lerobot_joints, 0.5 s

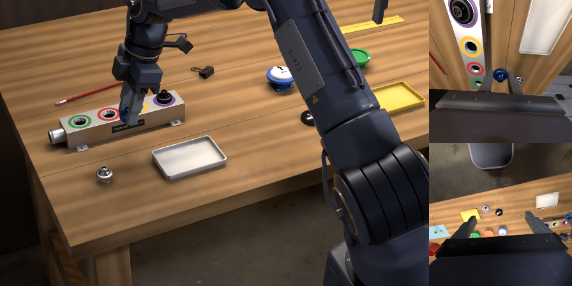R joints -35 40 13 71 -22 85 50, 441 67 290, 0 0 -100, 0 100 0, 110. L joints -3 54 -38 64 -4 58 79, 577 430 82, -3 26 -97, -99 -11 1, 31. Torso joints 523. Camera -518 657 876, 74 -27 -61, -33 -94 2
{"right_j1.pos": -34.7, "right_j2.pos": 40.2, "right_j3.pos": 12.7, "right_j4.pos": 70.5, "right_j5.pos": -22.2, "right_j6.pos": 85.4, "right_j7.pos": 50.3, "right_grip.pos": 100, "left_j1.pos": -3.4, "left_j2.pos": 53.9, "left_j3.pos": -38.4, "left_j4.pos": 64.4, "left_j5.pos": -4.0, "left_j6.pos": 58.0, "left_j7.pos": 79.4, "left_grip.pos": 28, "t1.pos": 523.5}

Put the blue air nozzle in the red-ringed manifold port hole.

{"right_j1.pos": -34.7, "right_j2.pos": 40.1, "right_j3.pos": 12.7, "right_j4.pos": 70.6, "right_j5.pos": -22.2, "right_j6.pos": 85.4, "right_j7.pos": 50.3, "right_grip.pos": 100, "left_j1.pos": 8.3, "left_j2.pos": 70.8, "left_j3.pos": -38.5, "left_j4.pos": 26.2, "left_j5.pos": 2.4, "left_j6.pos": 80.6, "left_j7.pos": 94.4, "left_grip.pos": 21, "t1.pos": 523.5}
